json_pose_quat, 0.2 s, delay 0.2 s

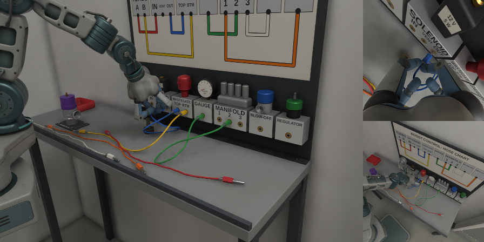R 606 63 88, 49 11 -87, 22 -98 0, 20, tips 0 -19 161, 2 0 152, 0 20 124, -21 0 124. Base. Camera 60 -771 431, 57 74 -36, 78 -63 -5
{"arm": {"position": [0.606, 0.063, 0.088], "rotation": [0.030, -0.960, -0.105, -0.257], "gripper": 0.020, "thumb": [0.000, -0.019, 0.161], "index": [0.002, 0.000, 0.152], "middle": [0.000, 0.020, 0.124], "ring": [-0.021, 0.000, 0.124]}, "base": [0.000, 0.000, 0.000]}

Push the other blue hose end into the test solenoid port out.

{"arm": {"position": [0.619, 0.066, 0.092], "gripper": 0.005, "thumb": [0.000, 0.008, 0.147], "index": [0.000, 0.000, 0.151], "middle": [0.000, 0.021, 0.125], "ring": [-0.020, 0.000, 0.124]}}
